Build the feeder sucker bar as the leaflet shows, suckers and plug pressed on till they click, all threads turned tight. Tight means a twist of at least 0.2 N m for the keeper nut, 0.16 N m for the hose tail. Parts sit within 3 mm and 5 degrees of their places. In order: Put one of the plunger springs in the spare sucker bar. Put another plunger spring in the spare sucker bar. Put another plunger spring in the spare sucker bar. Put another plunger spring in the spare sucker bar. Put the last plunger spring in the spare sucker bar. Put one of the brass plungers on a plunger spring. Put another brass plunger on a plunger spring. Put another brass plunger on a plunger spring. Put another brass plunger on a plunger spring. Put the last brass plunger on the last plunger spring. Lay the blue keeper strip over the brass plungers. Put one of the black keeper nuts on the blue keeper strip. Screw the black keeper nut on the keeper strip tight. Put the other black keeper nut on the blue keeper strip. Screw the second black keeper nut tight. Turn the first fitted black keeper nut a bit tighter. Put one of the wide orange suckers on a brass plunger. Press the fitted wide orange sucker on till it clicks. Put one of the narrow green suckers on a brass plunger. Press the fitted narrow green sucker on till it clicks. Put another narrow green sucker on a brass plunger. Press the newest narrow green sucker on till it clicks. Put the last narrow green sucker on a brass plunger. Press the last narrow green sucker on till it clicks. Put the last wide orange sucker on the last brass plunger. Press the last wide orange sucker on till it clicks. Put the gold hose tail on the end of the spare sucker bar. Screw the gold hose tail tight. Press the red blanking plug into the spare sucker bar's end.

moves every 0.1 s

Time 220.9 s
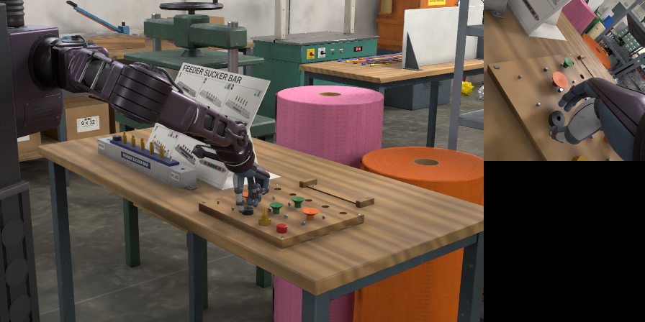C515 R503624617500600500552500585033t512516604i519562605m506562605r491534555l482532550e457550549

R500507501
hold
R499501501
hold
Rt500505500i500495500m500495500
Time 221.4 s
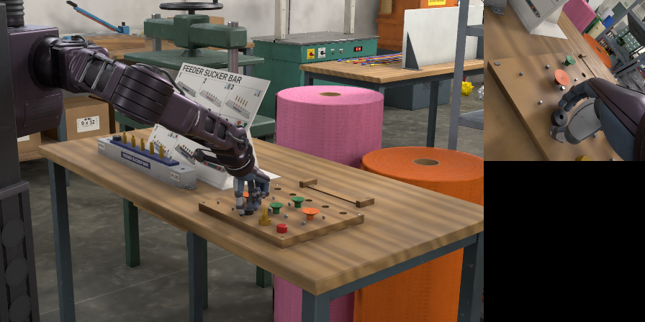C515 R503626617500600500552500585033t512517604i519562605m506562605r491534555l482532550e457551549

hold
Ri500495500m500495500
Rt500504500i500495500m500495500
Rt500504500i500495500m500495500
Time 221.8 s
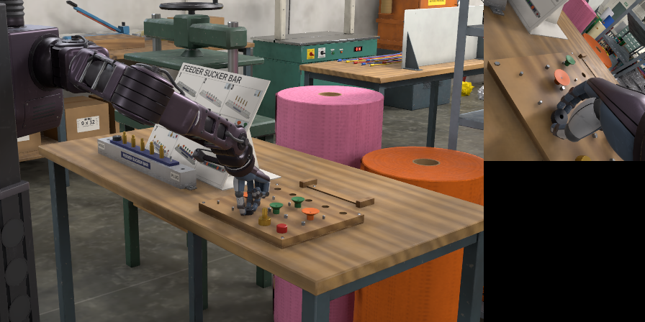C515 R503626617500600500552500585023t512521604i519556605m506557605r491534555l482532550e457551549

Rt500499500i500495500m499500500
Rt501503499i500499499m500499499
Rt501509498i500498499m500497499r500500499l500501499
Rt501512498i500497499m500496499r500500497l501500498
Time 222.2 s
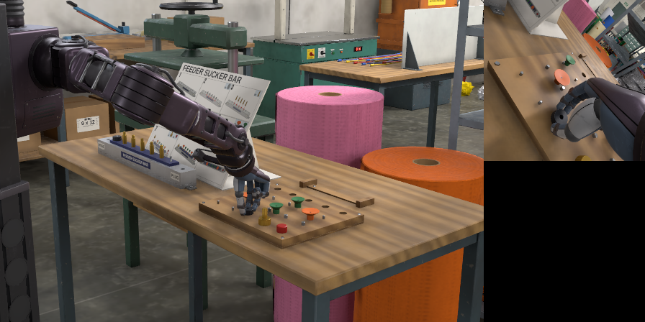C515 R503626617500600500552500585021t513522604i520555605m505556605r491534555l482533550e457551549

Rt501508498i500497499
Ri499496499m500495498l501500498
Rr500500498l501500498
Rt500508498r500500498
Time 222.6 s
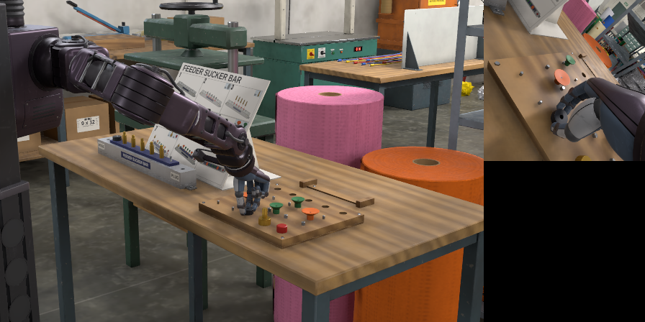C515 R503626617500600500553500585020t513522604i520554605m506555605r491534552l483533547e457551549

Rr500500498l500500498
Ri500496499r500500498l500500498
R499498502t501509498r500500498
R498489504r500501498l500501498
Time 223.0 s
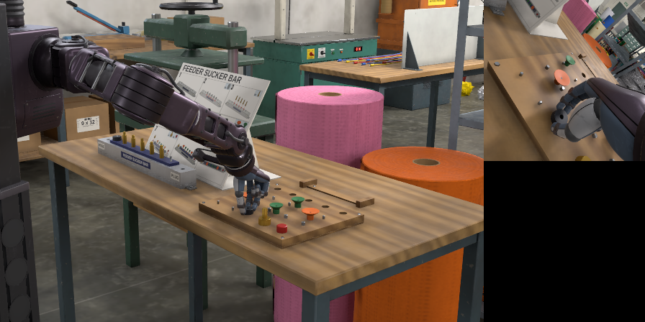C515 R503626617500600500552500585020t513522604i520554605m506555605r492533550l482533545e457551549

R495480509r500501498
R488477524500499500500e502503502
R481479540500498500500
R477483550500497500500
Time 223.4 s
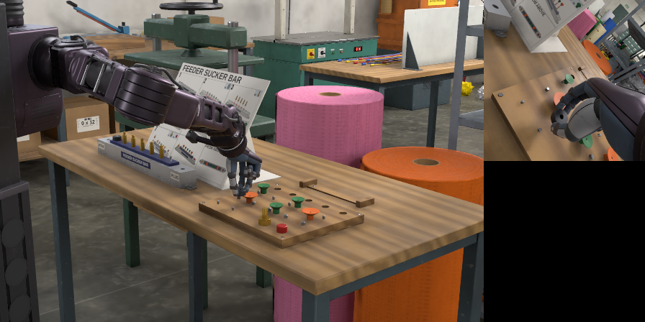C515 R498617628500600500551500586020t513522604i520554605m506555605r492534548l482534544e458551550

R476488553500496500500
R475491553501496500500e531508527
R474491552501496500500e533505532
R472491552500496500500e536500538
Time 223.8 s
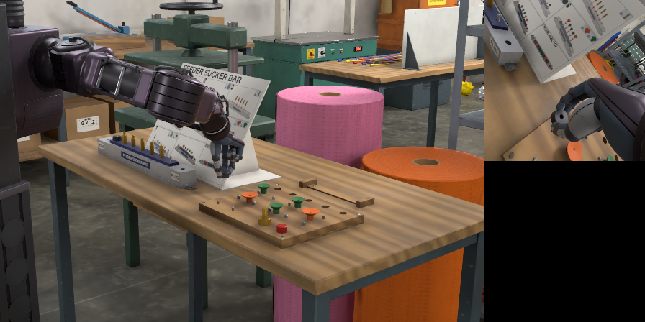C515 R488613649500600500546500589020t513522604i520554605m506555605r492534548l482534544e470554561

R471491552500495500500e537494545
R471492551500495500500
R470492550500496500500
R469492549500496501500
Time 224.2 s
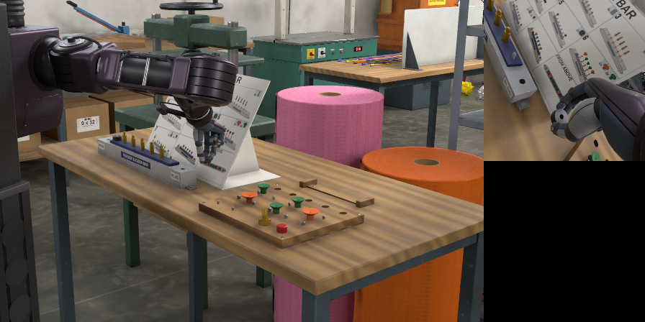C515 R476610669500600500541500591020t513522604i520554605m506555605r492534548l482534544e485550582

R467491548501496501500
R466491547501497500500
R464492545500497500500
R461497541500497500500e503490568
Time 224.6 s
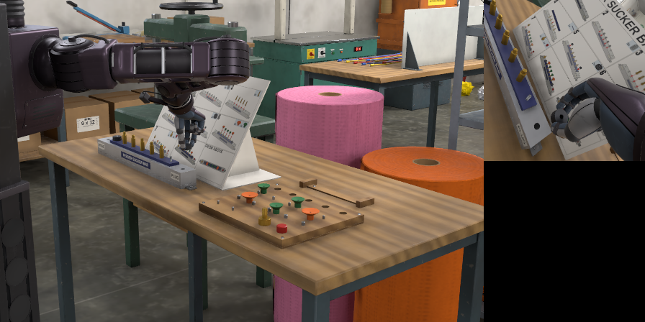C515 R463607687500600500536500593020t513522604i520554605m506555605r492534548l482534544e492544609

R461503535
R472513523
R486519511
R496515502
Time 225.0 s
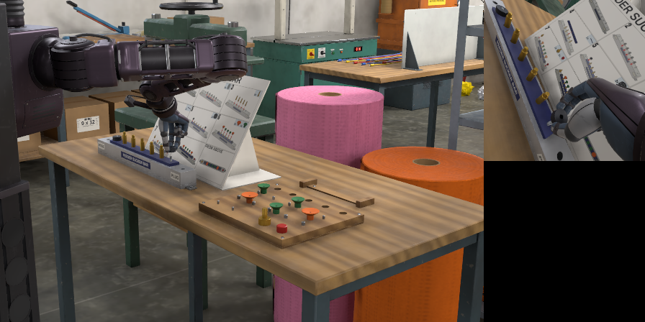C515 R453612695500600500535500594020t513522604i520554605m506555605r492534548l482534544e491545628

hold
hold
hold
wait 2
R499499499
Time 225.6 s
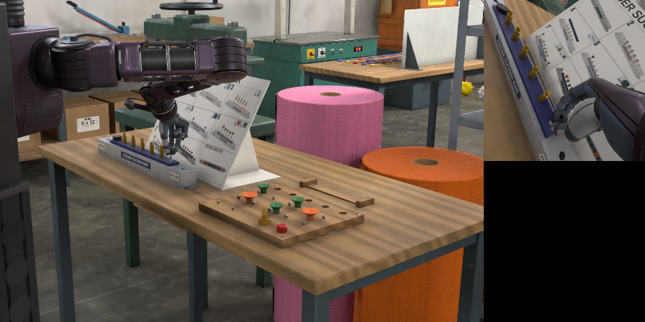C515 R454613695500600500535500594020t513522604i520554605m506555605r492534548l482534544e491546628

hold
R499499499
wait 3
R499501500
R499503499499500498500
R499504499
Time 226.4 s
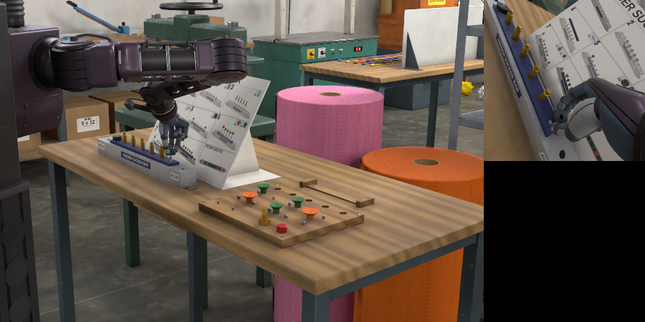C515 R454613695501600500535500594020t513522604i520554605m506555605r492534548l482534544e491546628

hold
R499502500
hold
R499502500
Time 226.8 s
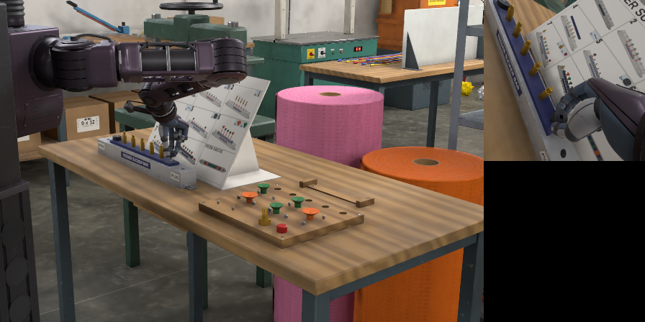C515 R454614695501600499535500594020t513522604i520554605m506555605r492534548l482534544e491547629

hold
R498502500
R499502500
R499502500
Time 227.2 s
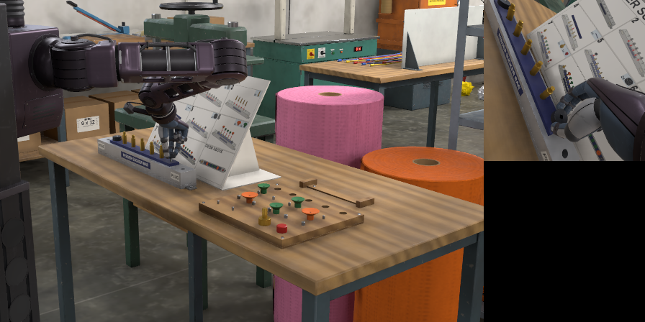C515 R454615695501600499535500594020t513522604i520554605m506555605r492534548l482534544e491547629

R499502500
R499503500
R499503500
R499503500500504500500
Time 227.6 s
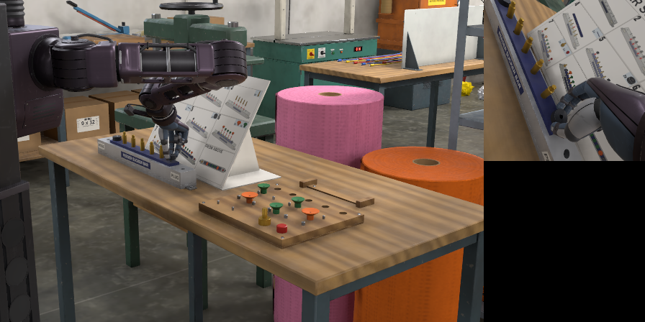C515 R454617695501600499535500594020t513522604i520554605m506555605r492534548l482534544e491548629

R499501500500512500500e498501510
R499500500500518500500
R499500500500521499500
R500500500500517499500e496500516
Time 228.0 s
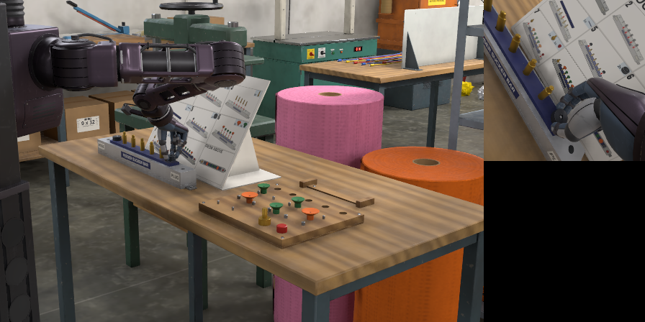C515 R454617695501600499554500584020t513522604i520554605m506555605r492534548l482534544e490550634

R500500500500509500500
hold
hold
Rt501507499i499497499m499496499r500501499l500501499
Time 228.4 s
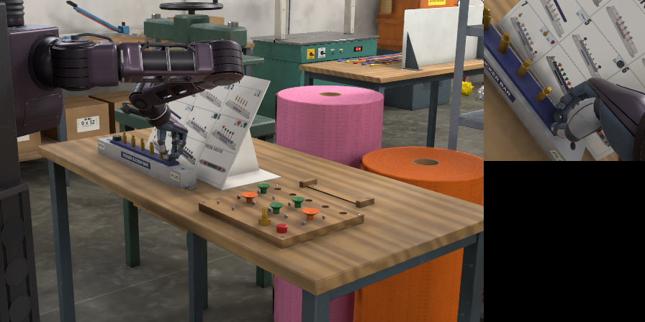C515 R454617695501600499560500580020t513522604i520554605m505555605r492535548l482534543e489549637

R499500500t500502500i500499500m500499500l500501500
Rt500499500i500501500m500501500r500499500l500500501
Rt500497500i500503500m501504500r500499501l500499501
Rt500495500i500505500m500505500
hold
Rt500498500i500504500m500503500r500500502l500500501
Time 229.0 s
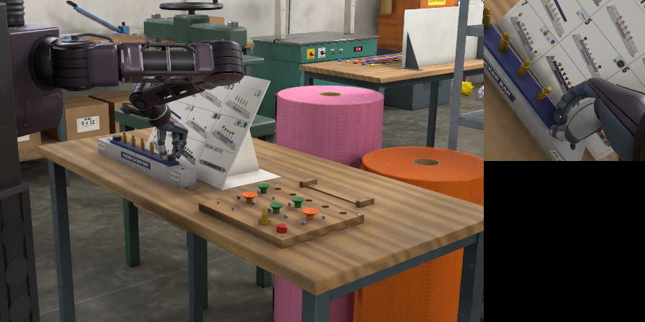C515 R454617695501600499560500580029t512517605i520559605m506560605r492534548l482534544e489549637

Ri500503500r500500503
R501500500m500501500r500499503l501499504
R514500499500502500500r500500505
R524500499501503501500l500500503
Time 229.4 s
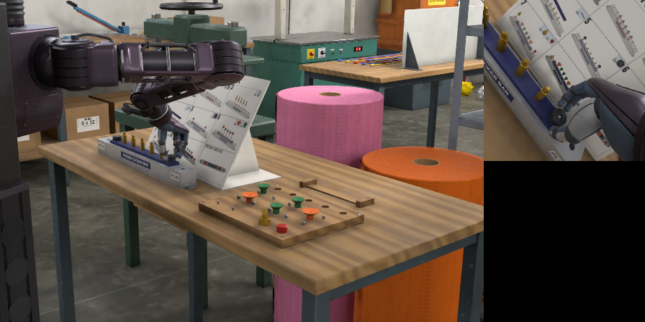C515 R456617695501600499561500579032t512517605i520561605m506561605r492533552l482533547e489549635

R511499504l500500502
R488499511501501501500e496497517
R475500519r500500501e490492536
R474499520t504502500l500500501
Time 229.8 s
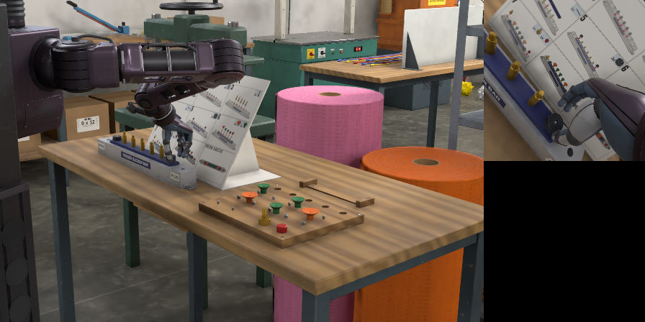C515 R455618697499600500563501578038t505511604i520562605m506561605r492534555l482533549e488548638

R473499504t509507500
R475501482t505507500
R493500473t501502500e497477503
R512499477t499500500e504472488
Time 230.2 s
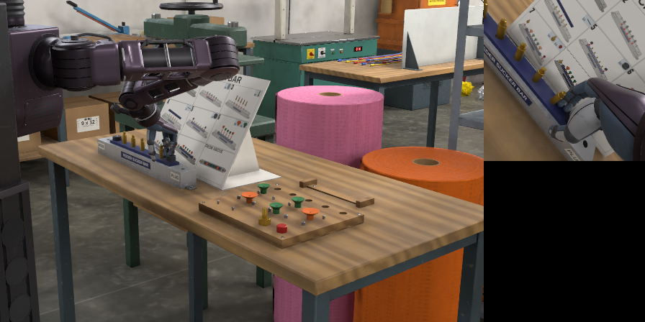C515 R447617695499600501563500578032t514518605i520562605m506563606r492534555l482533550e486545645

R523499479e510487470
R524500478m498492499e513505460
R525501495m498491498e508503474
R523500516i497491499m499497499e501498494
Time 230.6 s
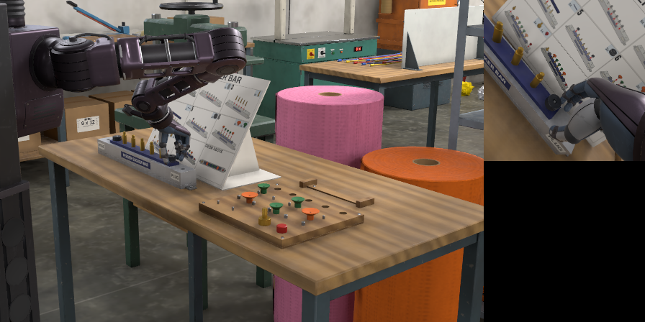C515 R457617689499600500563500578033t513517604i521564606m506561605r492534555l482533550e490542633

R505499527m499500500e495495516
R485500523i500499500m500501500
R476500520e488499533
R475499519t505502500i500501500e486496534
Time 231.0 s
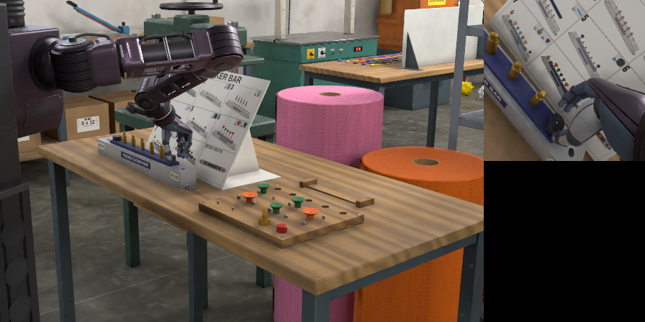C515 R455618698499600500563501578038t505511604i520561605m505561605r492534556l482533550e487541642

R474498503t509507500
R475500482t505507500
R493500473t501502500
R513500477t499500500
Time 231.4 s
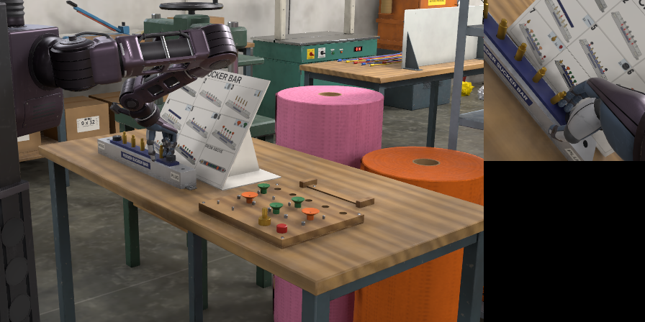C515 R447617695500600500563500578032t514518604i520562605m506563605r492534556l482533550e485542646

R523500479m500499500
R524501478m498492499
R524501495m499491499
R523500517i499491500m499497500
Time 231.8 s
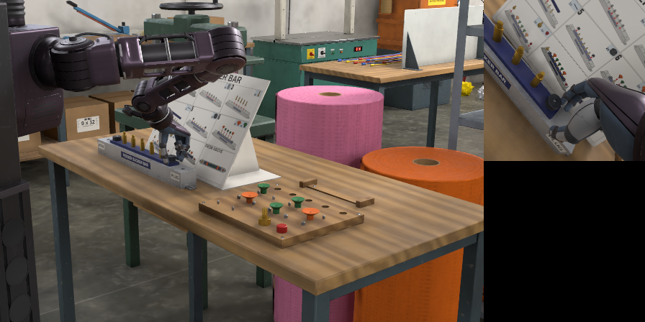C515 R456618689499600500563500578035t513517604i520566605m506562605r492534556l482533550e490542634

R506499527m499500500
R486500522i500499500m500502500
R476500520e488499533
R475499519i500501500e485495535
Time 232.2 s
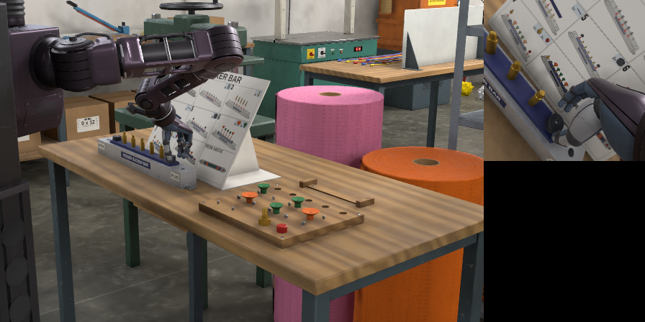C515 R457618697499600500563501578035t506513604i520561605m505561605r492534556l482533550e487541642

R473498503t509508500e488496525
R475499482e496500509
R493500473t501502500
R513500477
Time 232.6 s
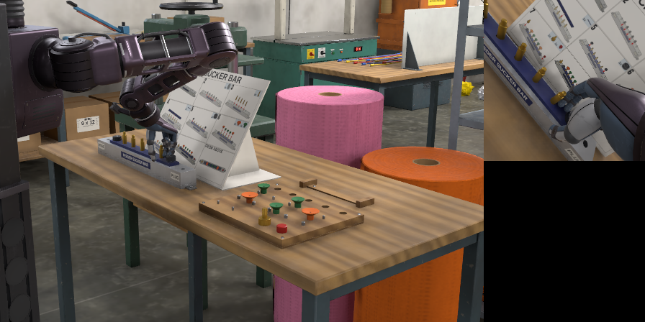C515 R447617696500600500563500578032t514518604i520561605m505562605r492534556l482533550e485541647

R523500479
R524501479m498491499
R524501495m499491498
R522500516i498491499m500497499
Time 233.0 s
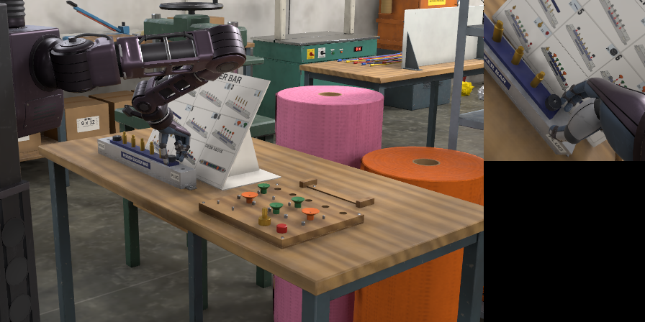C515 R457618689499600500563500578033t513517604i520564606m505561605r492534556l482533550e489541634

R505499526m500501500
R486500523i500499500
R476500520i500501500
R475499520e486496534
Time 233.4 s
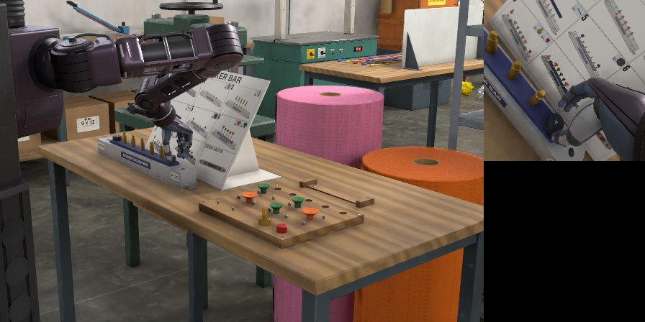C515 R456618697500600500563501578035t506513604i520561605m505562605r492534556l482533550e487541642

R474499504t508507500e489498524
R476500482t504506500e496500509
R493500473t501502500
R513499479t499500500
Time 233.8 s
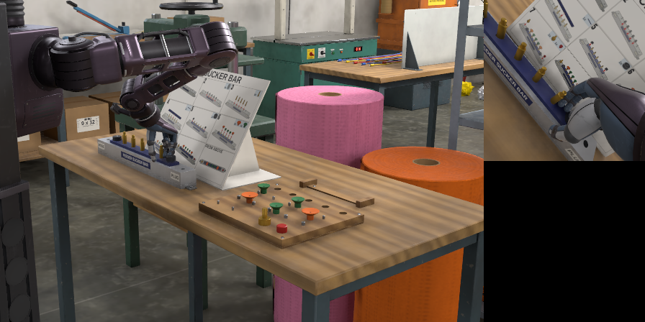C515 R447618695500600501563500578032t514518604i520562605m506563605r492534556l482533550e485540647

R523500489e512502470
R523501495m498492499e509503475
R514500499m499493499
Ri500498500m500498500
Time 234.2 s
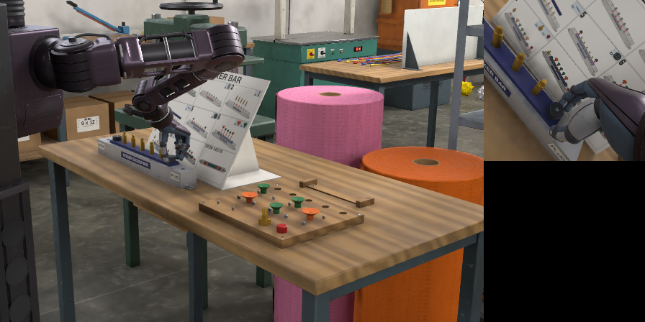C515 R455618692499600500563500578032t513517604i520563605m505562605r492534556l482533550e488541638

hold
Rm500501500
hold
R505500502
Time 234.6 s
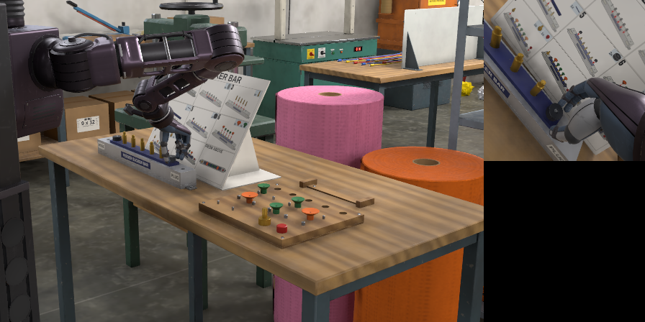C515 R456618693500600500563500578032t512517604i520561605m505561605r492534556l482533550e488541638

R515499506
R511499510
R494499513
R479500517
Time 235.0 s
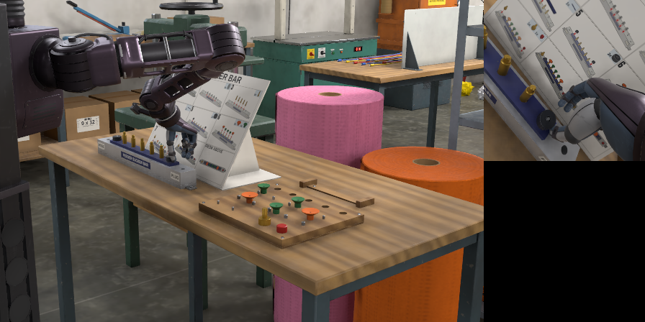C515 R459618696499600500563500578032t510517604i520561605m505561605r492534556l482533550e488541638

R475500521t503500500e487500533
R473499513t510503501
R471499493t511510500
R482500476t504505500
